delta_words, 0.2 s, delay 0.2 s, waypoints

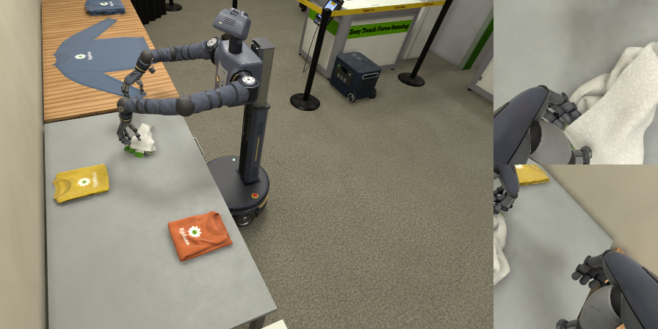R -545 1059 1608, 0 100 0, -81 0 -58, 59, tips 15 10 125, 21 84 126, 4 84 125, -13 85 121, -27 87 109. L -494 1157 1336, 48 87 -14, 83 -50 -25, 41, tips 15 -21 124, 21 -76 125, 4 -78 125, -12 -76 122, -28 -78 109. Base. Camera 2026, 6 69 72, 100 -8 0

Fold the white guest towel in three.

R near 1 open 1t500500500m500500500r500500500 L right 1 down 1 close 5t500499500i500504500m500505500r500503500l500503500 B500500501
